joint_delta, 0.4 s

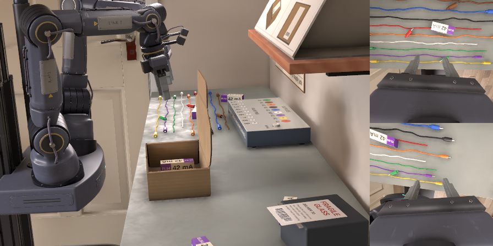R joints -18 7 10 96 -22 77 18, 404 -134 124, 17 4 -98, 23 -97 0, 60. L joints -63 15 -38 92 -13 75 24, 417 92 125, 18 -1 -98, -6 -100 0, 60. Torso joints 289. Base. Camera 463 -1806 483, 0 97 -26, 100 -1 -5

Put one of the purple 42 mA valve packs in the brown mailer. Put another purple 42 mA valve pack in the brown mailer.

R498632546406516475255500 L705590512373577473230500 B500500500
